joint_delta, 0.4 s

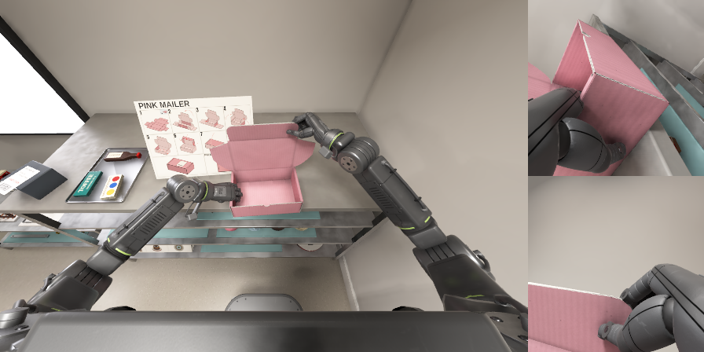R joints 29 39 -30 117 43 -30 44, 559 -77 1128, 38 75 -54, 78 5 62, 0, tips 15 34 104, 18 44 106, 6 41 104, -10 37 102, -23 40 92. L joints 17 40 -33 109 63 -58 -57, 463 123 882, 34 -5 -94, -9 99 -9, 4, tips 11 -42 102, 18 -58 104, 3 -59 104, -11 -60 102, -23 -61 92. Torso joints 789. Base. Head 0 52. Camera 126 0 1452, 62 0 -78, 0 -100 0

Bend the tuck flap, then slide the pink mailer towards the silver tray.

R468492507501462563476500t501533479i497476487m498491495r501496498 L493497496494492512490497t507472481i500514496m501508497r500505499l501502500 B500500500
